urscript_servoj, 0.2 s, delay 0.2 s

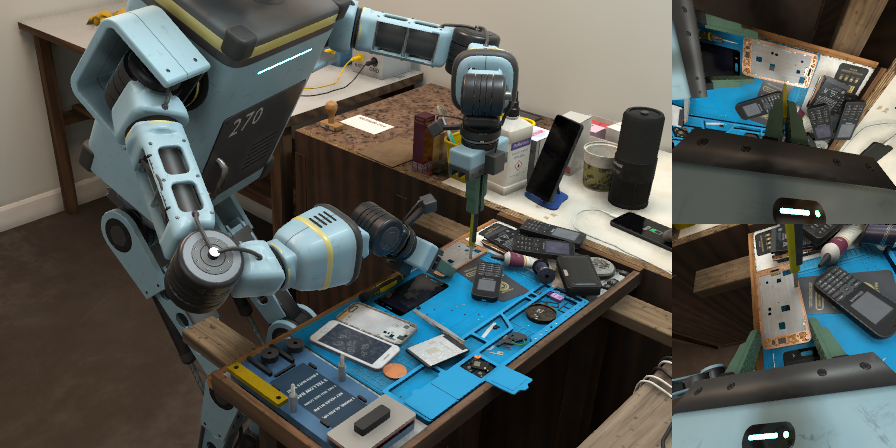R joints 77 33 -79 106 -119 38 -7, 459 27 781, 20 74 -64, 97 -26 0, 67. L joints 107 25 -82 96 80 -95 55, 508 88 886, 1 2 -100, 26 96 2, 6. Torso joints 397. Base. Camera 945 -1145 1535, -45 76 -47, 86 51 0
servoj([1.3446, 0.5770, -1.3715, 1.8570, -2.0824, 0.6622, -0.1302]) # right
rq_move(101) # right
servoj([1.8672, 0.4294, -1.4338, 1.6778, 1.3933, -1.6619, 0.9626]) # left
rq_move(242) # left
set_torso([0.397])
set_base([0.000, 0.000, 0.0000])

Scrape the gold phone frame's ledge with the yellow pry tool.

servoj([1.3427, 0.5737, -1.3742, 1.8489, -2.0803, 0.6601, -0.1340]) # right
rq_move(123) # right
servoj([1.8526, 0.2765, -1.4481, 1.6219, 1.3850, -1.6480, 1.0574]) # left
rq_move(255) # left
set_torso([0.398])
set_base([0.000, 0.000, -0.0002])
